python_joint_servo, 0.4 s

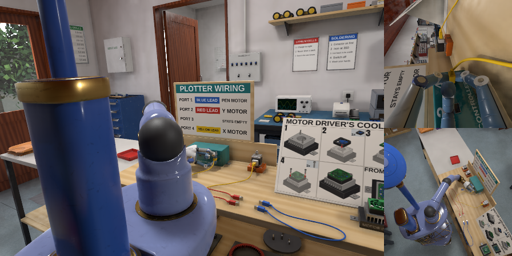R joints -42 82 -8 58 -67 84 -9, 625 134 53, 45 -87 -20, 38 39 -84, 13, tips 0 -4 141, 11 14 145, 18 -10 94. Torso joints 579. Base. Camera -386 -362 485, 83 51 -24, 51 -86 -6
arm.servo_j([-0.730, 1.437, -0.133, 1.017, -1.178, 1.464, -0.160])
arm.gripper.move(0.013)
arm.move_thumb(0.000, -0.004, 0.141)
arm.move_index(0.011, 0.014, 0.145)
arm.move_middle(0.018, -0.010, 0.094)
torso.move(0.579)
base.move(0.000, 0.000, 0.000)

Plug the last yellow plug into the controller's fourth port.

arm.servo_j([-0.729, 1.438, -0.134, 1.012, -1.179, 1.464, -0.161])
arm.gripper.move(0.001)
arm.move_thumb(0.000, -0.009, 0.138)
arm.move_index(-0.002, -0.003, 0.134)
arm.move_middle(0.016, -0.010, 0.098)
